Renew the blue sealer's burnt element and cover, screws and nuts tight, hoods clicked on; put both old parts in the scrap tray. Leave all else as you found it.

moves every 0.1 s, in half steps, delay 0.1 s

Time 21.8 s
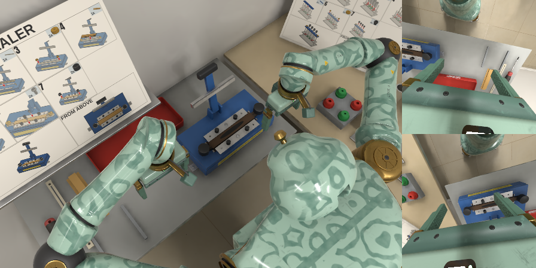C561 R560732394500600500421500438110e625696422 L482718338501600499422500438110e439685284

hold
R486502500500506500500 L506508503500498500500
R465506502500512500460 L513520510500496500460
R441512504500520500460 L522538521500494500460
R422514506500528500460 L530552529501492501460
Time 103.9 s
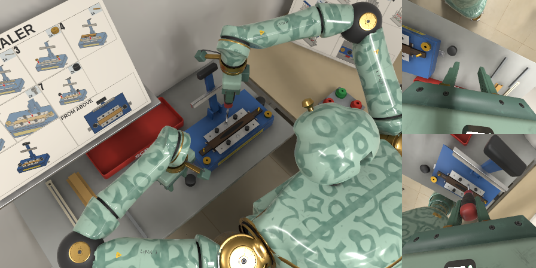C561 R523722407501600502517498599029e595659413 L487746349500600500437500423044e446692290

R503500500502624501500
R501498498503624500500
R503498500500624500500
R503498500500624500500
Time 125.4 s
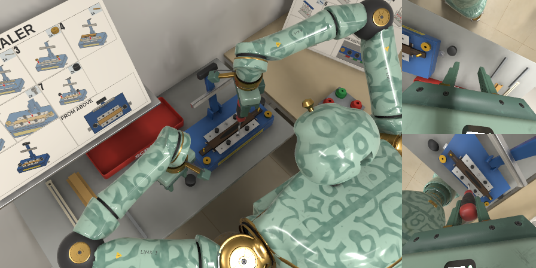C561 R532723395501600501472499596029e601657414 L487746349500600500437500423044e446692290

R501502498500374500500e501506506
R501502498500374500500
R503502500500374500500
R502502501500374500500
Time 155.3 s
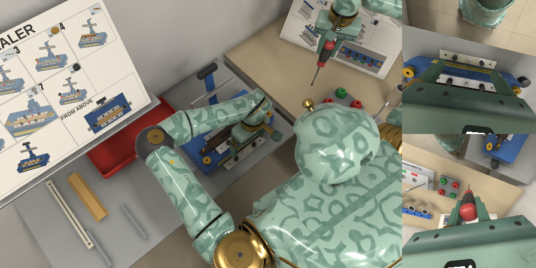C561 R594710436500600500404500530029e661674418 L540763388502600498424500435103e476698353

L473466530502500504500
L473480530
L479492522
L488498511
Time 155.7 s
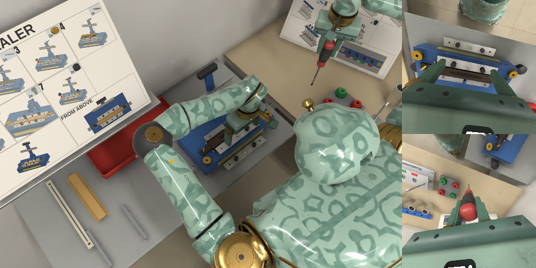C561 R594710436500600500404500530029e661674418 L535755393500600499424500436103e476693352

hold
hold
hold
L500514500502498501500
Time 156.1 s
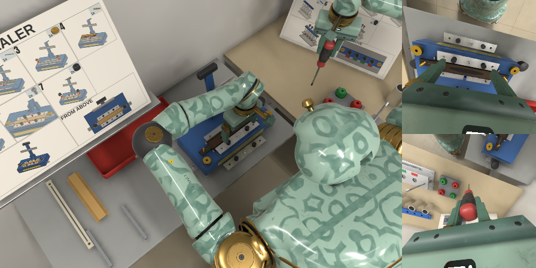C561 R594710436500600500404500530029e661674418 L533755395500600499424500436103e476692352

L500528500
L500536500
L498532499501500498500e496528502
L500522497
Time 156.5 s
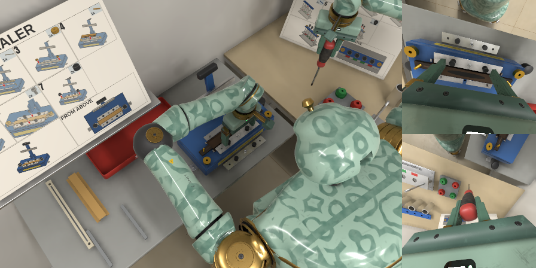C561 R594710436500600500404500530029e661674418 L533761395500600500424499435103e476695352

L501510498
L501504498
hold
hold
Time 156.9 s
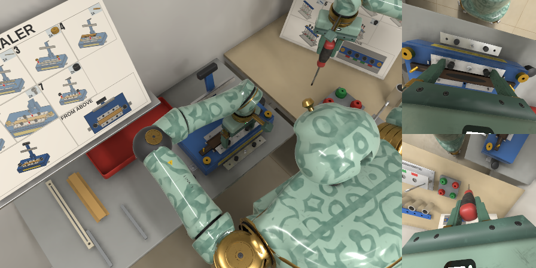C561 R594710436500600500404500530029e661674418 L533763395500600500424500435103e476698352

L500498500500500500460
L500498500500500500460
L501498498500500500460
L501500498502500501490
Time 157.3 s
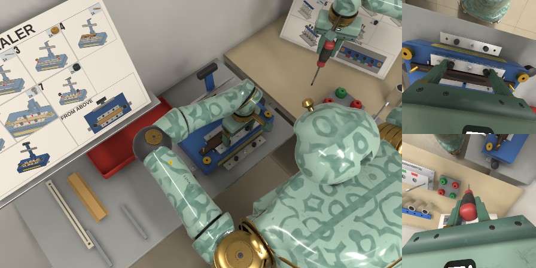C561 R594710436500600500404500530029e661674418 L533763395500600500424500435092e476698352

L500498500502500501490
L498494499500500500490
L500492497
L501494498
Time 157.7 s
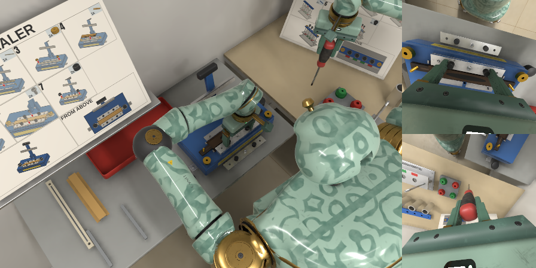C561 R594710436500600500404500530029e661674418 L533763395500600500424500435092e476698352

hold
hold
hold
L500482497
L502466494
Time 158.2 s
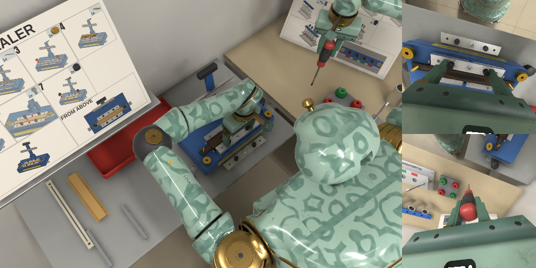C561 R594710436500600500404500530029e661674418 L533762395500600500424500435092e476697352

L508466491
L516480484
L526502472
L536522460498500499500
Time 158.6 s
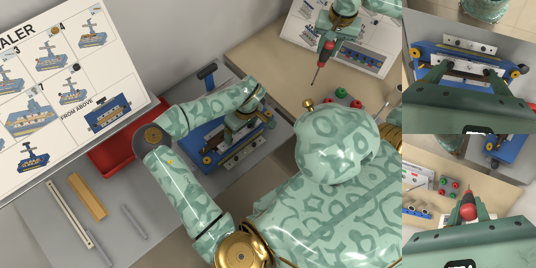C561 R594710436500600500404500530029e661674418 L535757393500600500424500435092e476694352

L542542452
L542556452500500500500
L532562464
L521560478e510546510
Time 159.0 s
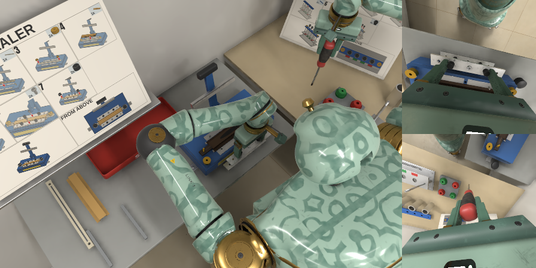C561 R594710436500600500404500530029e661674418 L543765384500600500424500435092e478699354

L509548489
L504536495
L501522498
L501514498
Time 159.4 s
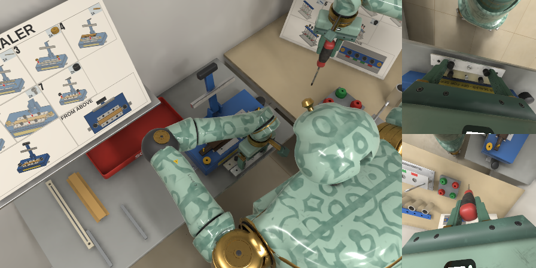C561 R594710436500600500404500530029e661674418 L546775381500600500424500435092e479707356

L500508500
L500502500502500501511
hold
hold
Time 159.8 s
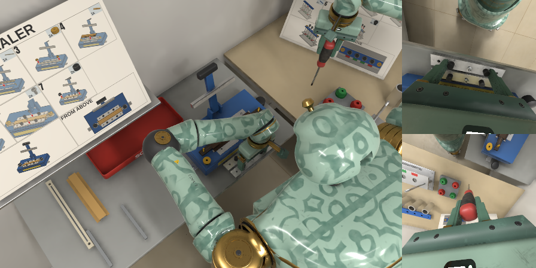C561 R594710436500600500404500530029e661674418 L546777381500600500424500435095e480708356

hold
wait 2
L501484498
L500468500503494497500
L496458502505478491500
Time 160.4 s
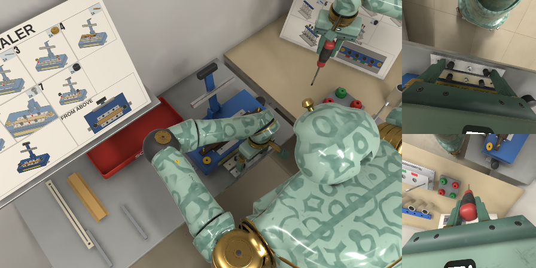C561 R594710436500600500404500530029e661674418 L546777381500600500424500435103e480707356

L492456506508460484460
L483454512512442476460
L475454518514432470460
L468460523512428466472
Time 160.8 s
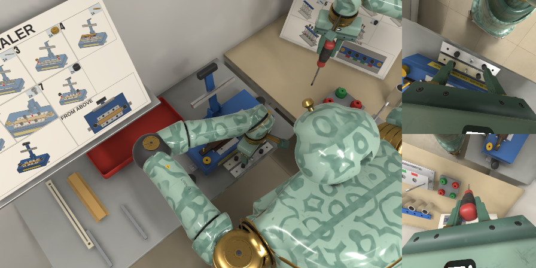C561 R594710436500600500404500530029e661674418 L544767383510599508445512417063e472707351

L466466526506430464500e447550438
L463472529503430461500
L462478531500430459500
L460486529497432456500
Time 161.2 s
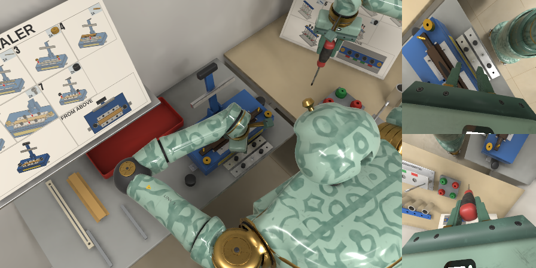C561 R594710436500600500404500530029e661674418 L537760388527594523498524403035e461716338

L460490529493436455500
L463494529492440457500
L467498524490448458500
L476500517493464468500
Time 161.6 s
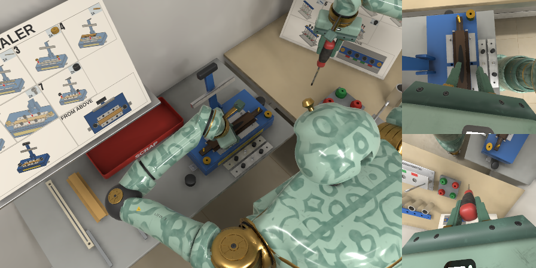C561 R594710436500600500404500530029e661674418 L529757395541584535549512413035e456727326

L487502510497478482500
L496500505498490493500
hold
hold
